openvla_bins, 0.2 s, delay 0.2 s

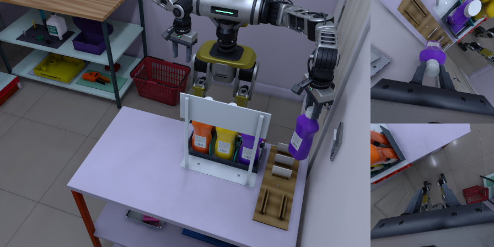R -13 -271 1438, -1 70 71, -85 -37 36, 50. L 408 -39 1140, 7 68 73, -23 -70 68, 33. Base. Camera 1103, 0 -70 -72

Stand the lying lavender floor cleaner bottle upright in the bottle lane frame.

128 128 128 128 128 128 115 116 115 128 124 111 113 54 128 128 128
